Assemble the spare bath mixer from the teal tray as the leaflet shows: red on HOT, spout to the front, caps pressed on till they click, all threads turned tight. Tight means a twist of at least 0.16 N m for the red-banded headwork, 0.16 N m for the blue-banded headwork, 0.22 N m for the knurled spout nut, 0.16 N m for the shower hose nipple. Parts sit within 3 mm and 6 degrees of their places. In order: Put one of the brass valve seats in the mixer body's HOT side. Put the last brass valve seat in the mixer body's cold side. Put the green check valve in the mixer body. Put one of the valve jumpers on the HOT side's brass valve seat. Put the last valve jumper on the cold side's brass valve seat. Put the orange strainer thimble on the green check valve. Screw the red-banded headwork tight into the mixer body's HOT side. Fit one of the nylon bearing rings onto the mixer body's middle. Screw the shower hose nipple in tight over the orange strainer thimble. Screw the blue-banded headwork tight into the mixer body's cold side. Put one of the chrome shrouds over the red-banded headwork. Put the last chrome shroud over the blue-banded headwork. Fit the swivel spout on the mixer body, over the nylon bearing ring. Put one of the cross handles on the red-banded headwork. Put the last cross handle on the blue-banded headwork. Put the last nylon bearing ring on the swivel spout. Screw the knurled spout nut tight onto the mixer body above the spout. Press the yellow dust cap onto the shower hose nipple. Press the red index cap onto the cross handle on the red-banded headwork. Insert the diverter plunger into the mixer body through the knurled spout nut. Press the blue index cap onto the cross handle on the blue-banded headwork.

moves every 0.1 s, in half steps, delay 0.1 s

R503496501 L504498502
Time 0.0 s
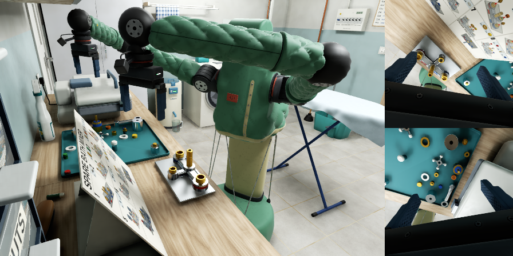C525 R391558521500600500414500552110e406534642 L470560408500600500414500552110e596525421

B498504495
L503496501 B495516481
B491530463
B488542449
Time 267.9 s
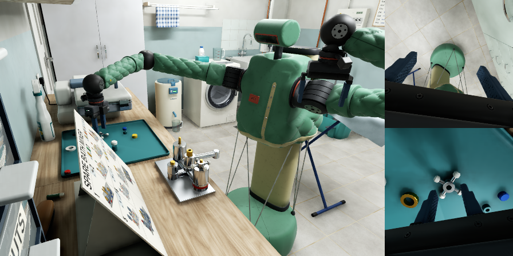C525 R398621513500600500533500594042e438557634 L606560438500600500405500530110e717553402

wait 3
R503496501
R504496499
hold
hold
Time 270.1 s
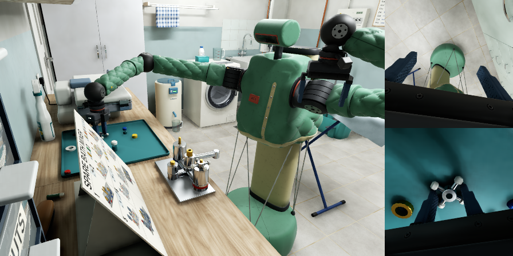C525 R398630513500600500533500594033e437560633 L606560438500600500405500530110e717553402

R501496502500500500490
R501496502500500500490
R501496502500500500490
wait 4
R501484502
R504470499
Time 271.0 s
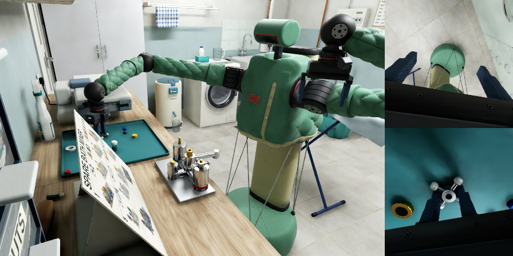C525 R398629513500600500533500594030e437560633 L606560438500600500405500530110e717553402

R519448492e501478487
R536432482
R555428471
R570432461
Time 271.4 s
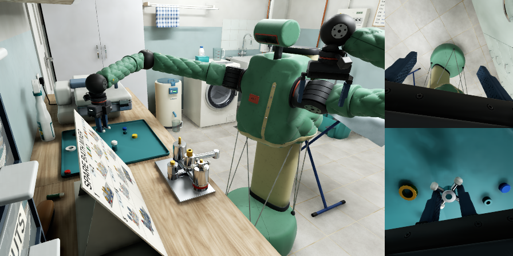C525 R405617509500600500533500594030e438554632 L606560438500600500405500530110e717553402

R578438455
R580446454e499470457
R586452452e499472452
R588456451e499474450
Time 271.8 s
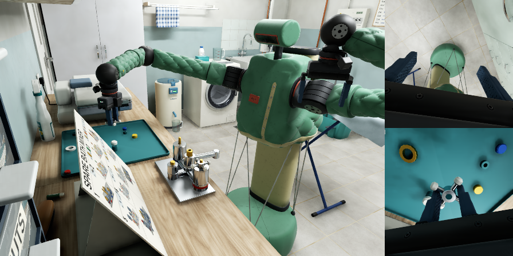C525 R423605499500600500533500594030e438548625 L606560438500600500405500530110e717553402

R591462452e500476447
R586466452e500478444
R588468451e501478438
R588472451e503478437
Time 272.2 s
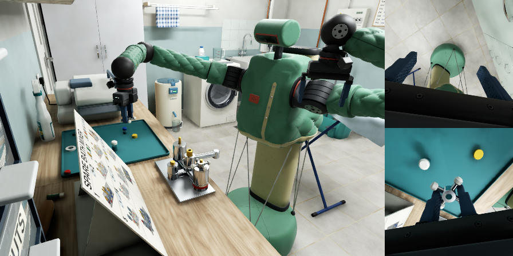C525 R442598488500600500533500594030e438542614 L606560438500600500405500530110e717552402

R591474452e503482434
R591476449e505480431
R592480451500502500500e508480427
R591484452e509482425
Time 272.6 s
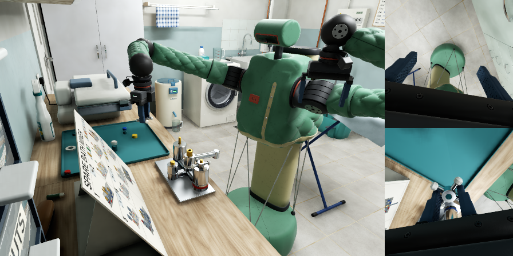C525 R462593476500600501534500594030e440536601 L607560437500600500405500530110e717552402

R589488450e511486422
R591494449e515486419
R589502453e516488421
R584510456
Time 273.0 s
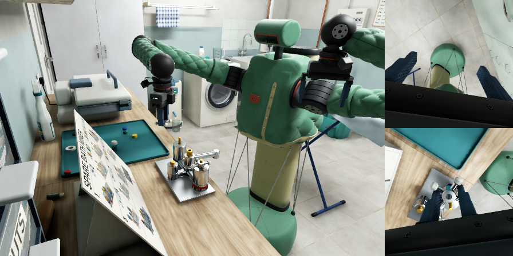C525 R482593465500600501534499594030e443532585 L607560437500600500405500530110e717552402

R565520464
R546528475
R526526489
R510518498
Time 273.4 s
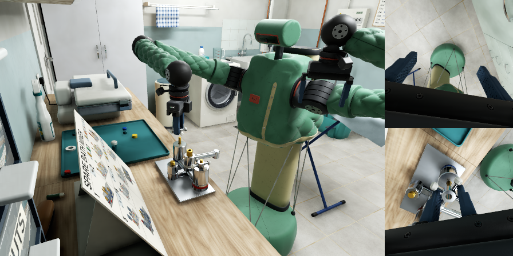C525 R493598459500600501534499594030e445533575 L606560437500600500405500530110e717552402

R504510502
hold
hold
R499496503
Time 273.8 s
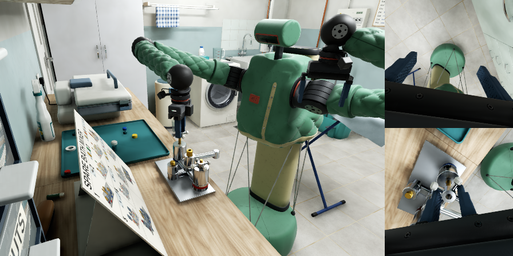C525 R494600458500600500534500594030e445534575 L607560438500600500405500530110e717552402

hold
hold
R498496504
R497496507
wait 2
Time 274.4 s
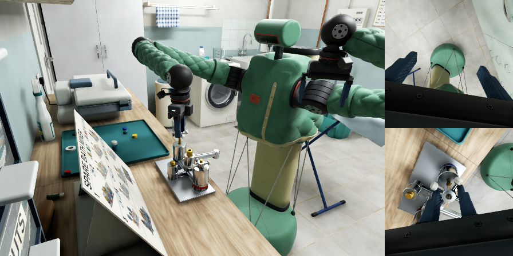C525 R493600459500600500534500594030e445534575 L607560438500600500405500530110e717552402

hold
R500502500500502500500
R500506500
R499508503
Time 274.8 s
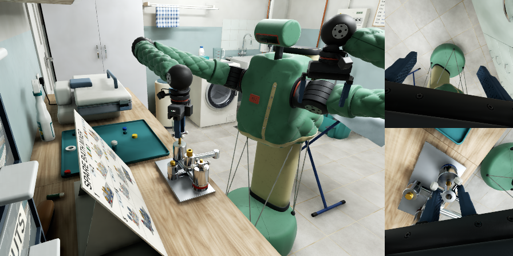C525 R493601458500600501535499594030e445534575 L607560438500600500405500530110e717552402

R499504503
R499504503
R502502503
R502502503
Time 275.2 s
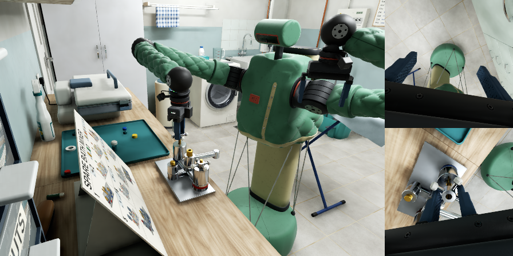C525 R493602459500600501535499594030e444535575 L607560438500600500405500530110e717552402

hold
R499498503
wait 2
R499504503e502502492
R499512503
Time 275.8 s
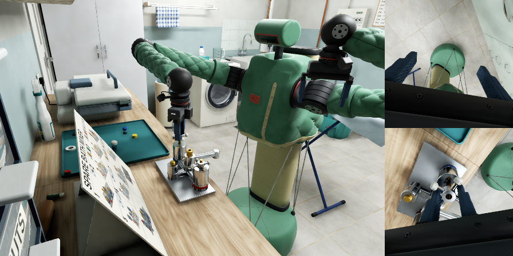C525 R493603458500600500535500594030e445535575 L607560438500600500405500530110e717552402

R501518502
R502520503
R501516504
R499510503
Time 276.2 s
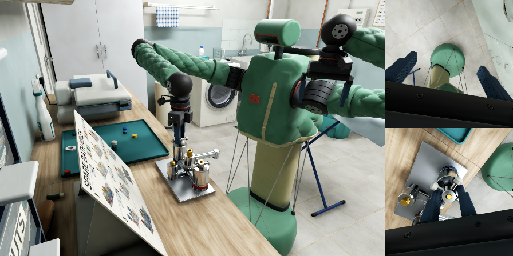C525 R493607459500600501535500594030e444537574 L606560438500600500405500530110e717552402

hold
R501498502498502501510
R499498503498502501509
R499498503500500500500
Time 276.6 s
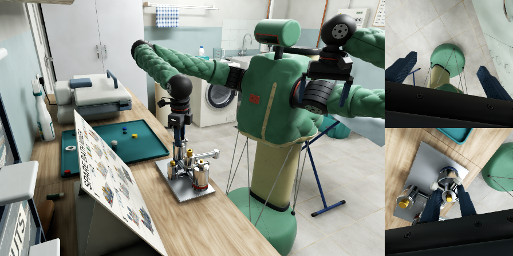C525 R493608458500600500536500593030e444537574 L607560438500600500405500530110e717552402

hold
hold
hold
R501484504
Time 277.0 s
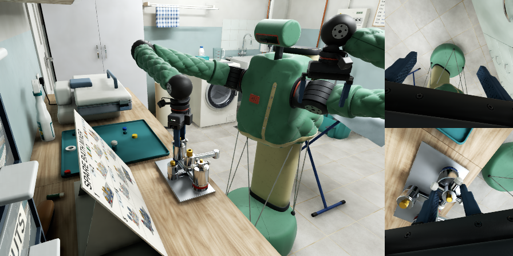C525 R493609458500600500536500593039e444537574 L607560437500600500405500530110e717552402

R498468504
R487446506500498500500
R472434509500494500500e502482513
R444432514499488498500e498486526
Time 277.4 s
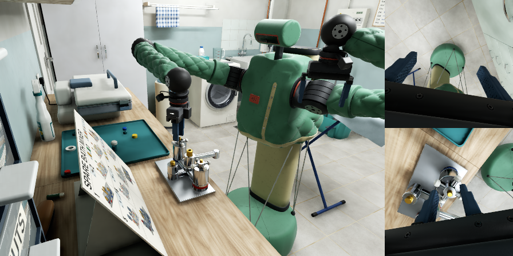C525 R490599459500600500534500594039e444534577 L607560437500600500405500530110e717552402

R420444519500484500513e494498533
R402458524500482500500e490508538
R398474525500480500500e488516535
R391484525500478500500e487522534
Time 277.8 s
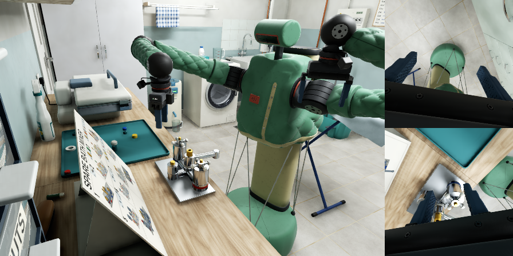C525 R470590463500600500521500598052e442534587 L606560438500600500405500530110e717552402

R393494525500478500500e488526528
R396500526500480500500e489526522
R392504526499480503500e489528520
R392510526499478503500e491526516
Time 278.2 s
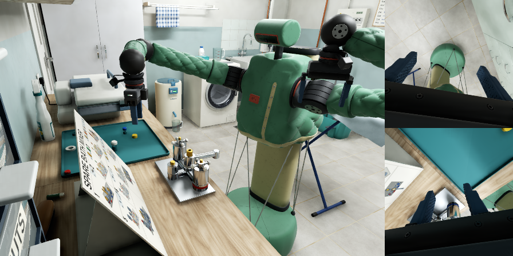C525 R447590468500600500505500600052e440539595 L607560438500600500405500530110e717552402

R393514525500478500500e492526510
R395516524500480500500
R393522525499480503500
R395526527499480503500
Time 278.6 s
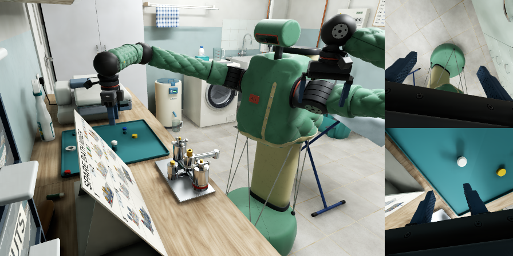C525 R423594473500600500489500599052e438544599 L606560438500600500405500530110e717552402

R396528526500480500500
R399532524500480500500e495526486
R399536524498480501500e495526482
R402542524499480503500e494532477
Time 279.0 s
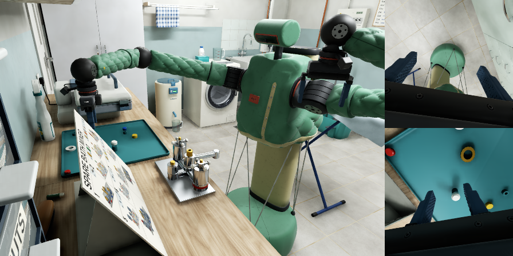C525 R401601478501600500473500596052e437549599 L606560438500600500405500530110e717553402

R404550523499482503500e495536475
R412554520498484501500
R420562519498484501500
R441560514499488503500
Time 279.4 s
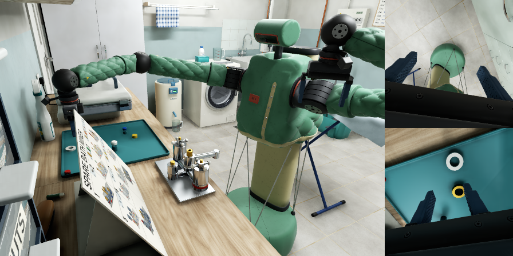C525 R381614482501600500461500592052e436557597 L606560438500600500405500530110e717552402

R462554509501492502500
R481540508
R493524505
R499510503498500501500
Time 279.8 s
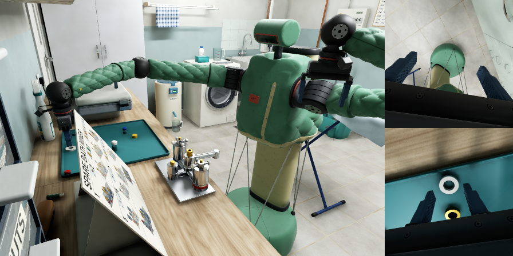C525 R375623483500600501458500591052e435561595 L606560438500600500405500530110e717553402

hold
hold
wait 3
R503498501
hold
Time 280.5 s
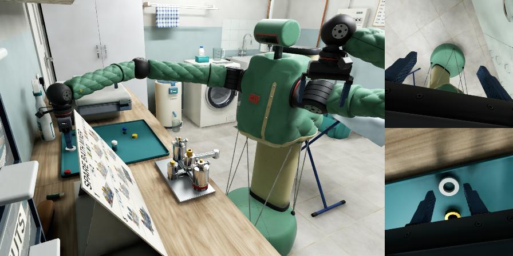C525 R376624483500600500457500591052e435562595 L606560438500600500405500530110e717553402

hold
hold
R501504504
R501512504
R501520504
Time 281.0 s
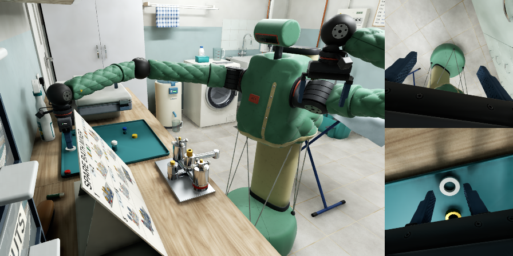C525 R376625483500600500457500591052e435563595 L607560438500600500405500530110e717553402

R499522503
R499518503
R499508503
hold
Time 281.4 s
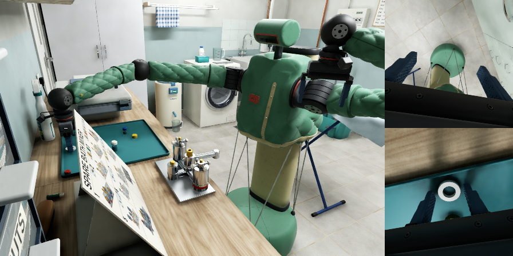C525 R376630483500600500457500591052e435564595 L606560438500600500405500530110e717553402

R501498504500500500460
R501498502500500500460
R501498502500500500460
R501498502500500500461
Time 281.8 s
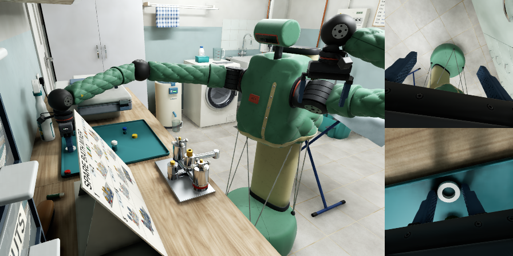C525 R376630483500600500457500591038e435565595 L607560438500600500405500530110e717553402

hold
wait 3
R502486503
R506472501
R521450495e505480489
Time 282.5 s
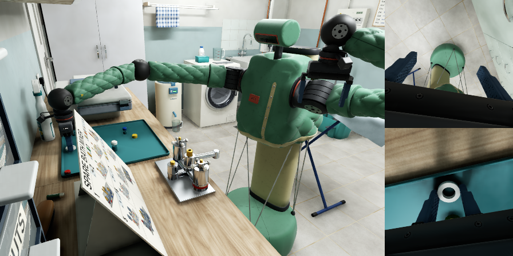C525 R376627483500600500458500591038e435564595 L606560438500600500405500530110e717553402

R542434488e506470491
R564432480e506470491
R579440474
R587448471
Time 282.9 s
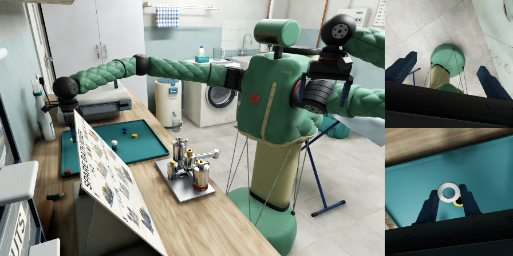C525 R389614478500600500458500591038e436556596 L607560438500600500405500530110e717553402

R593452469
R593460469
R596462470
R596466470e507480471
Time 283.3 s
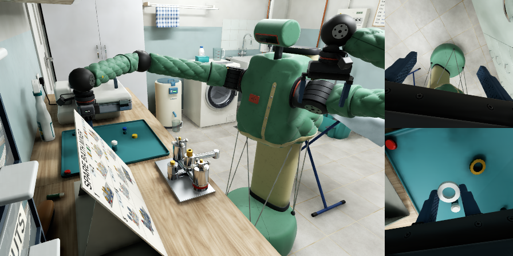C525 R409605471500600500458500591038e437551595 L606560437500600500405500530110e717553402

R598468469
R596472467
R596474467
R598476469e509486460
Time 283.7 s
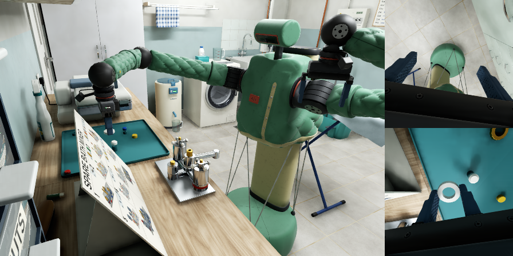C525 R431600464500600500458499591038e438547590 L607560437500600500405500530110e717552402

R598478469e511482456
R599480468
R599482468
R598486469
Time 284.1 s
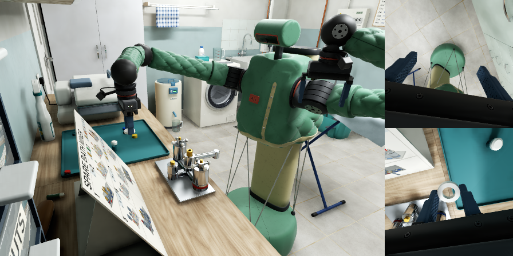C525 R452596456500600500458500591038e441542582 L607560438500600500405500530110e717552402

R600488469e516486445
R599490468
R599492468
R599496468
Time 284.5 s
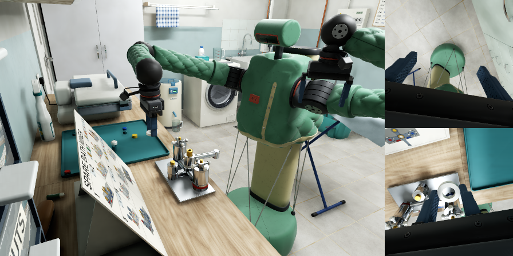C525 R474594448500600500458499591038e444539572 L607560438500600500405500530110e717552402

R598500469
R596506470e525494434
R592514471
R574520478
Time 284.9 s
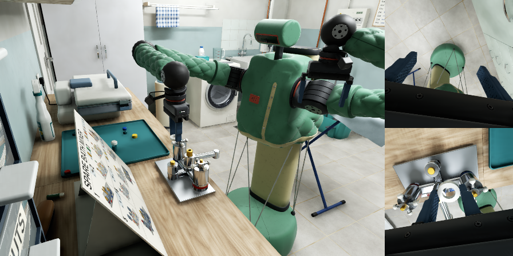C525 R495596441500600501458499591038e449537559 L607560437500600500405500530110e717552402

R553526485
R527524493
R512520499
R502508503
